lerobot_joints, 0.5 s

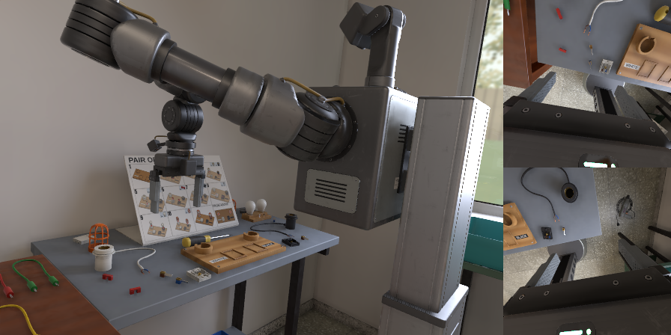R joints 133 59 -117 136 -83 22 -17, 370 -370 250, 0 0 -100, 0 -100 0, 110. L joints 121 50 -114 141 -75 13 -2, 371 310 200, 0 0 -100, 0 -100 0, 110. Torso joints 743. Base. Camera -285 787 403, 66 -74 -12, -73 -67 9
{"right_j1.pos": 132.9, "right_j2.pos": 59.2, "right_j3.pos": -116.8, "right_j4.pos": 136.3, "right_j5.pos": -82.5, "right_j6.pos": 22.4, "right_j7.pos": -16.5, "right_grip.pos": 100, "left_j1.pos": 121.1, "left_j2.pos": 50.1, "left_j3.pos": -114.0, "left_j4.pos": 140.6, "left_j5.pos": -75.3, "left_j6.pos": 12.8, "left_j7.pos": -1.9, "left_grip.pos": 100, "t1.pos": 743.4, "forward.pos": 0.0, "left.pos": 0.0, "turn_left.pos": 0.0}

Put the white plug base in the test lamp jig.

{"right_j1.pos": 132.9, "right_j2.pos": 59.1, "right_j3.pos": -116.8, "right_j4.pos": 136.3, "right_j5.pos": -82.6, "right_j6.pos": 22.5, "right_j7.pos": -16.5, "right_grip.pos": 100, "left_j1.pos": 112.6, "left_j2.pos": 41.8, "left_j3.pos": -119.6, "left_j4.pos": 140.4, "left_j5.pos": -68.3, "left_j6.pos": 0.4, "left_j7.pos": 4.4, "left_grip.pos": 52, "t1.pos": 743.0, "forward.pos": 0.0, "left.pos": 0.0, "turn_left.pos": 0.0}
